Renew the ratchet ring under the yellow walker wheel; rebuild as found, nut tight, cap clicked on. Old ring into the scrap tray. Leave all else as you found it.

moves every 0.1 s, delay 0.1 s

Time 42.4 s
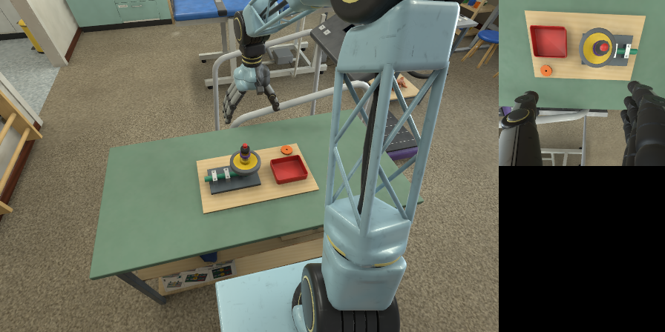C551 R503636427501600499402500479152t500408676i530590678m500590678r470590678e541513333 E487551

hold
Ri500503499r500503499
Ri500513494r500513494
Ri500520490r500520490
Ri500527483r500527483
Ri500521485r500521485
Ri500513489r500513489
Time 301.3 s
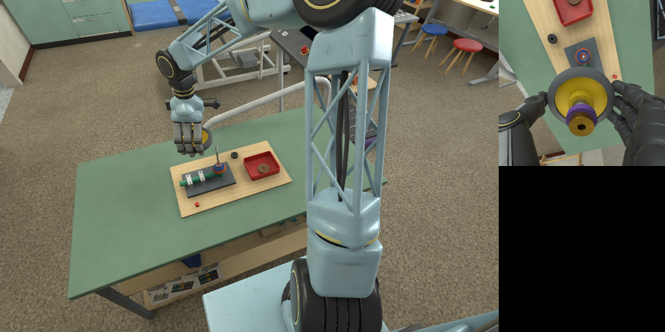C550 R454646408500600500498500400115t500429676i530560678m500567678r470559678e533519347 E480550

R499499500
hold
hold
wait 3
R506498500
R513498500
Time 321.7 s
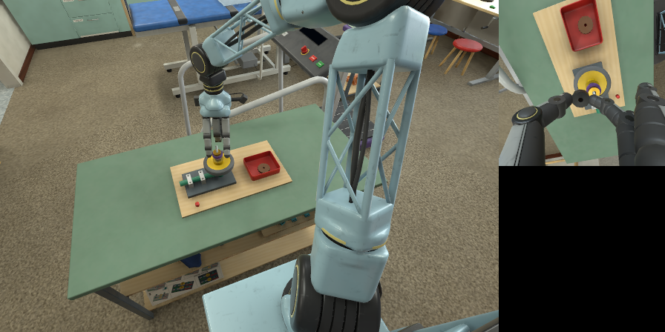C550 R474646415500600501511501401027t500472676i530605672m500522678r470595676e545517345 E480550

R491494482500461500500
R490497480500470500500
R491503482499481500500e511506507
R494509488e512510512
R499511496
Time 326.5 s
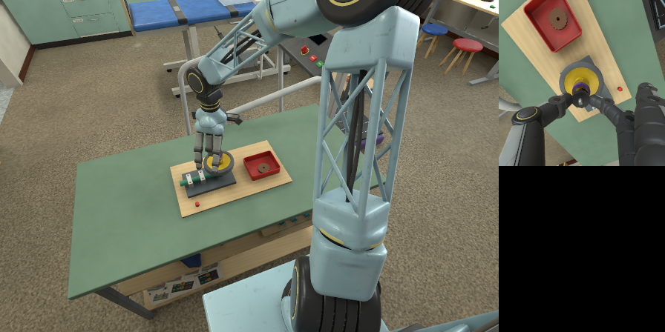C550 R471656407500600500469500405027t500472675i530605672m500522677r470594676e540518345 E480550

R501501500500551500500
R501501500500550500500
R501501500500550500500
R501501500499551500500
R501501500499551500500
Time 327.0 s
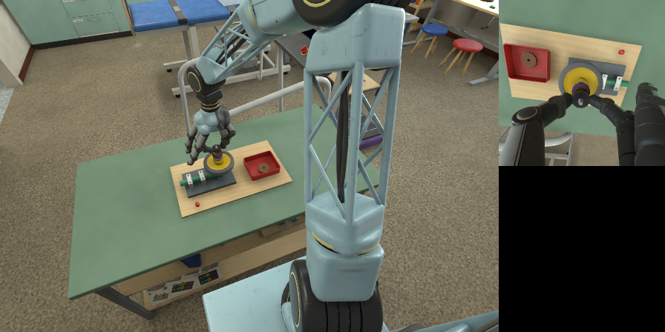C550 R471656408500600500407500464027t500472675i530605672m500522678r470594676e531515340 E480550

R501501500499550500500
R501501500500550500500
R501501500500551500500
R501501500499551500500
R501501500499550500500
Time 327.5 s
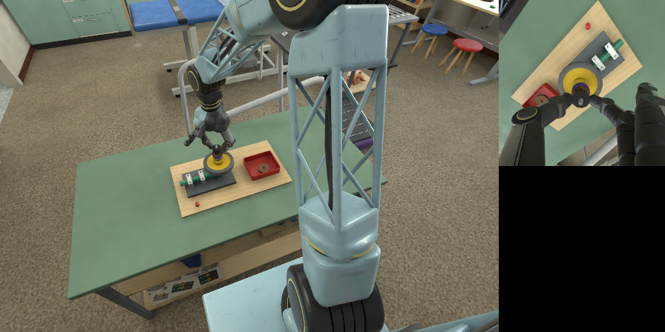C550 R472656408500600500413499550027t500472675i530605672m500522678r470594676e523513336 E480550

R501501500500549500500
R501501499500549500500e489499495
R501501499499549500500
R501501500499548500500
R500501499500548500500
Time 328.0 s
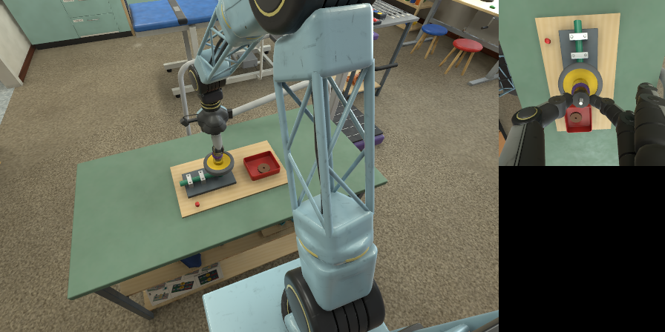C550 R472657408500600500482500598027t500472675i530605672m500522678r470594676e517513333 E480550

R500501499500548500500
R500501500500548500500
R500501500499548500500
R500501499500549500500
R500501499500549500500
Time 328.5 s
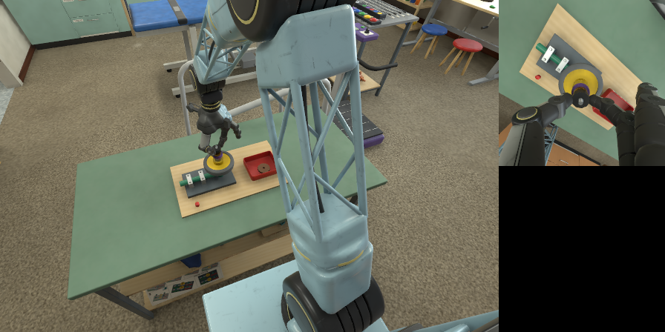C550 R472657408500600500562500579027t500472675i530605672m500522678r470594676e511512329 E480550

R500500499500548500500
R500501500500548501500
R500501500500548501500
R500500500500548500500
R500501500500548500500
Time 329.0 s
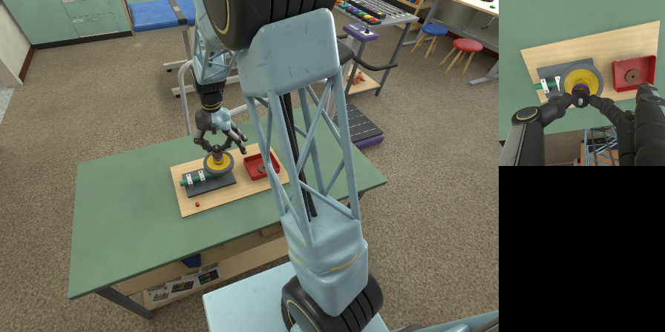C550 R472657408500600500600500504027t500472675i530605672m500521678r470594676e504513326 E480550

R500501500500548500500
R500500500500548500500e489502495
R500501501500549500500
R500501501500549501500
R500500501500541501500
